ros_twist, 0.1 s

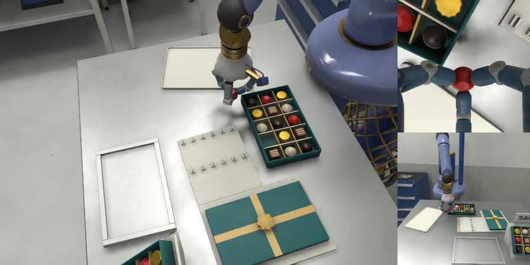R 461 133 947, 0 0 -100, 99 12 0, 20, tips 0 -19 132, 15 9 132, -16 9 133. Camera 581 743 1657, -2 -58 -82, -99 12 -6

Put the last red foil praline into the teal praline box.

twist: {linear: {x: -0.107, y: 0.220, z: 0.003}, angular: {x: 0.00, y: 0.00, z: 0.00}}
gripper: {position: 0.006}
thumb: {thumb_x: 0.000, thumb_y: 0.000, thumb_z: 0.000}
index: {index_x: 0.000, index_y: 0.000, index_z: 0.000}
middle: {middle_x: 0.000, middle_y: 0.000, middle_z: 0.000}
